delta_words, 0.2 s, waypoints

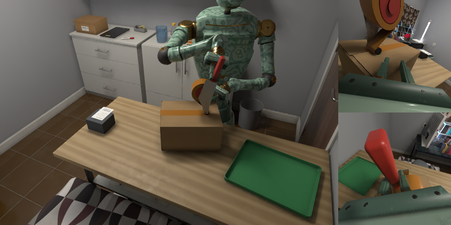R 198 549 1005, -18 49 -85, -96 -29 4, 22. L 184 743 1110, -81 11 -57, -58 -1 82, 30. Base. Camera 919, -1 60 80, 100 2 0

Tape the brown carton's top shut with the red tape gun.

R right 43 down 5 near 2 tipaway 1 ccw 1 tipleft 3 close 22 L right 1 down 10 near 1 tipaway 1 tipright 2 B500500500
